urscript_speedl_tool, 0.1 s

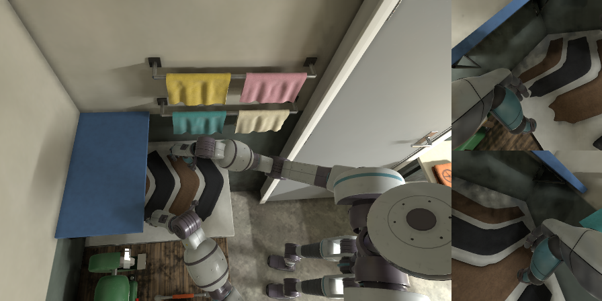R -119 1238 616, -1 100 1, -88 -1 48, 59, tips 21 18 153, 30 98 155, 6 98 154. L -169 1229 297, -1 100 0, 96 0 -28, 59, tips 21 -18 153, 30 -98 155, 6 -98 154. Base. Camera 2227, 7 87 48, 100 -8 0

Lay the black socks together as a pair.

speedl(in_tool([0.047, 0.155, 0.042, 0.01, -0.03, 0.14]), a=5) # right
rq_move(128) # right
set_thumb([0.000, 0.000, 0.000]) # right
set_index([0.000, 0.000, 0.000]) # right
set_middle([0.000, 0.000, 0.000]) # right
speedl(in_tool([0.060, -0.079, 0.048, 0.03, 0.08, 0.05]), a=5) # left
rq_move(128) # left
set_thumb([0.000, 0.000, 0.000]) # left
set_index([0.000, 0.000, 0.000]) # left
set_middle([0.000, 0.000, 0.000]) # left
set_base([0.000, 0.000, 0.00])
